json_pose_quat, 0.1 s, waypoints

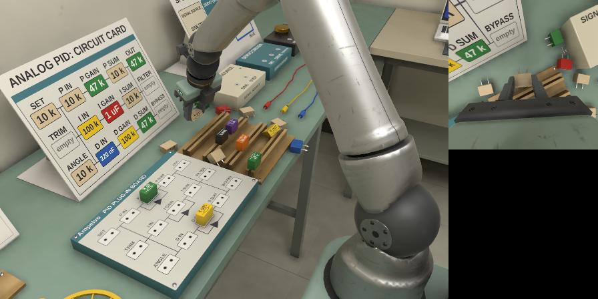R 572 -286 39, 30 -21 -93, -36 -93 9, 36. Camera 51 510 587, 39 -72 -58, -88 -48 0
{"arm": {"position": [0.572, -0.286, 0.039], "rotation": [0.079, 0.966, -0.175, 0.171], "gripper": 0.036}}

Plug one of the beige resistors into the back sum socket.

{"arm": {"position": [0.551, -0.184, 0.059], "rotation": [0.078, 0.986, -0.101, -0.108], "gripper": 0.026}}
